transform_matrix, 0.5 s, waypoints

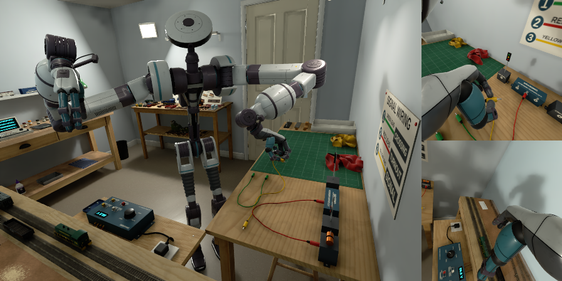R 503 -514 454, 0 0 -100, 100 0 0, 119, tips 21 -14 152, 30 130 154, 6 130 155. L 552 240 151, 56 -3 -83, 16 -98 14, 0, tips 24 -42 133, 28 -69 136, 9 -56 79. Base. Camera 1325 -326 616, -89 28 -35, 32 94 -8
right matrix: 0.000 1.000 0.001 0.503 1.000 0.000 0.000 -0.514 0.000 0.001 -1.000 0.454; gripper: 0.119; thumb: 0.021 -0.014 0.152; index: 0.030 0.130 0.154; middle: 0.006 0.130 0.155
left matrix: 0.817 0.156 0.555 0.552 0.206 -0.978 -0.028 0.240 0.539 0.137 -0.831 0.151; gripper: 0.000; thumb: 0.024 -0.042 0.133; index: 0.028 -0.069 0.136; middle: 0.009 -0.056 0.079
base: 0.000 0.000 0.000

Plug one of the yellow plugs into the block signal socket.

right matrix: 0.000 1.000 -0.001 0.504 1.000 0.000 0.000 -0.514 0.000 -0.001 -1.000 0.454
left matrix: 0.669 0.512 0.538 0.572 0.520 -0.840 0.154 0.329 0.531 0.176 -0.829 0.083; thumb: 0.025 -0.050 0.130; index: 0.028 -0.062 0.132
